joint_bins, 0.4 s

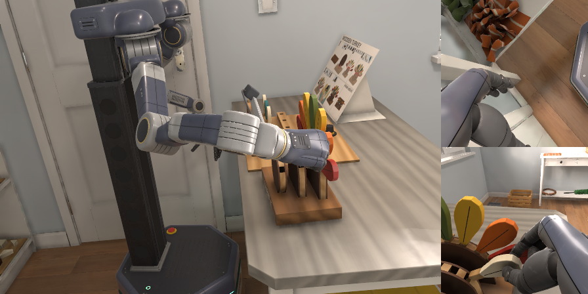R joints 66 64 -31 42 89 -90 -29, 521 -503 940, 10 67 -74, 99 3 16, 2, tips 15 33 124, 16 55 125, 7 45 63, -10 43 56, -22 42 51. L joints -5 -44 36 94 38 -50 -44, 92 359 563, -42 0 -91, -91 0 42, 96, tips 15 12 123, 21 -106 124, 4 -106 125, -13 -107 122, -28 -104 102. Torso joints 520. Base. Camera 470 -1275 1310, -17 90 -40, 99 13 -11

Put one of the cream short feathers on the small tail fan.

127 128 128 127 128 128 127 0 128 128 128 128 128 128 128 128 128 128 128 128 128 128 128 128 128 128 128 128 128 128 255 128 128 128 128 128 128 128 128 128 128 128 128 128 128 128 128 128 128 128
